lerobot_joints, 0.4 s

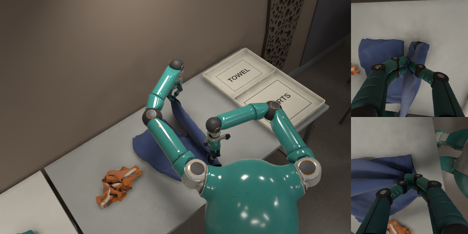R joints 125 13 -65 103 98 -97 -83, 280 146 936, 0 0 -100, -93 -36 0, 0, tips 0 -2 145, 12 -2 144, -12 8 149. L joints 119 68 -72 68 -89 106 -27, 611 345 1003, 2 14 -99, 60 -79 -10, 0, tips 0 7 142, 12 -9 145, -12 -10 145. Torso joints 381. Base. Camera -650 208 2367, 63 7 -77, 2 -100 -7
{"right_j1.pos": 125.2, "right_j2.pos": 13.3, "right_j3.pos": -64.7, "right_j4.pos": 102.9, "right_j5.pos": 98.2, "right_j6.pos": -97.5, "right_j7.pos": -83.4, "right_grip.pos": 0, "right_thumb_x.pos": 0.0, "right_thumb_y.pos": -1.8, "right_thumb_z.pos": 144.7, "right_index_x.pos": 11.5, "right_index_y.pos": -1.7, "right_index_z.pos": 143.9, "right_middle_x.pos": -11.5, "right_middle_y.pos": 7.6, "right_middle_z.pos": 148.6, "left_j1.pos": 119.3, "left_j2.pos": 68.3, "left_j3.pos": -72.0, "left_j4.pos": 68.2, "left_j5.pos": -89.2, "left_j6.pos": 106.1, "left_j7.pos": -27.1, "left_grip.pos": 0, "left_thumb_x.pos": 0.0, "left_thumb_y.pos": 6.7, "left_thumb_z.pos": 142.0, "left_index_x.pos": 11.5, "left_index_y.pos": -9.1, "left_index_z.pos": 144.8, "left_middle_x.pos": -11.5, "left_middle_y.pos": -10.0, "left_middle_z.pos": 144.9, "t1.pos": 381.4, "forward.pos": 0.0, "left.pos": 0.0, "turn_left.pos": 0.0}

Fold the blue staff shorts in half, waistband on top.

{"right_j1.pos": 125.0, "right_j2.pos": 13.5, "right_j3.pos": -64.7, "right_j4.pos": 103.0, "right_j5.pos": 98.3, "right_j6.pos": -97.5, "right_j7.pos": -83.5, "right_grip.pos": 0, "right_thumb_x.pos": 0.0, "right_thumb_y.pos": 23.1, "right_thumb_z.pos": 128.3, "right_index_x.pos": 11.5, "right_index_y.pos": -16.7, "right_index_z.pos": 135.2, "right_middle_x.pos": -11.5, "right_middle_y.pos": -19.4, "right_middle_z.pos": 134.4, "left_j1.pos": 119.4, "left_j2.pos": 68.0, "left_j3.pos": -72.1, "left_j4.pos": 67.8, "left_j5.pos": -89.3, "left_j6.pos": 106.1, "left_j7.pos": -27.2, "left_grip.pos": 0, "left_thumb_x.pos": 0.0, "left_thumb_y.pos": -12.2, "left_thumb_z.pos": 131.0, "left_index_x.pos": 11.5, "left_index_y.pos": 7.7, "left_index_z.pos": 136.8, "left_middle_x.pos": -11.5, "left_middle_y.pos": 6.4, "left_middle_z.pos": 137.5, "t1.pos": 381.4, "forward.pos": -34.5, "left.pos": 47.3, "turn_left.pos": 0.0}
